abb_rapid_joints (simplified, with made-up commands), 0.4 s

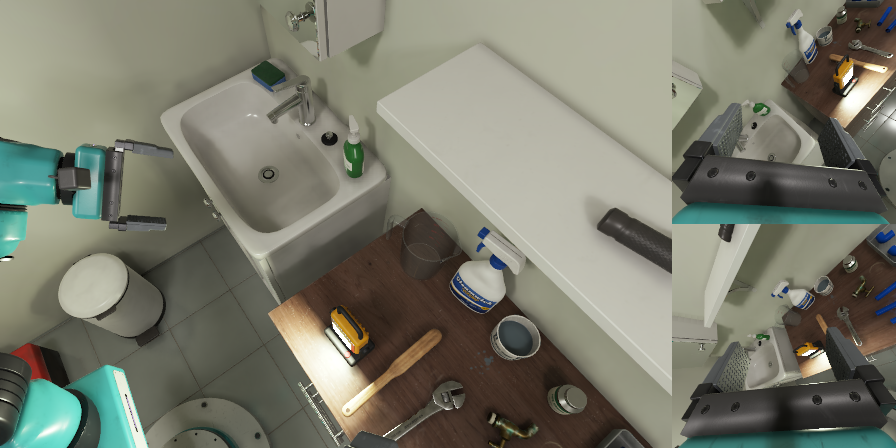R joints -20 -5 118 -50 17 -101, 549 -219 507, 83 25 -50, -13 -79 -60, 94. L joints -12 -14 135 -52 2 166, 474 251 440, 83 -32 -46, -56 -55 -62, 94. Camera 546 -160 922, 21 42 -88, 86 -51 -3
T_ROB_R: MoveAbsJ [-20.2,-4.6,118.3,-50.0,17.4,-101.1], v10, fine, tool0;
T_ROB_R: g_MoveTo 94.0;
T_ROB_L: MoveAbsJ [-12.0,-13.6,135.2,-52.1,2.1,166.4], v10, fine, tool0;
T_ROB_L: g_MoveTo 94.0;

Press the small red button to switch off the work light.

T_ROB_L: MoveAbsJ [-13.9,-11.9,135.2,-46.4,3.1,160.9], v60, fine, tool0;
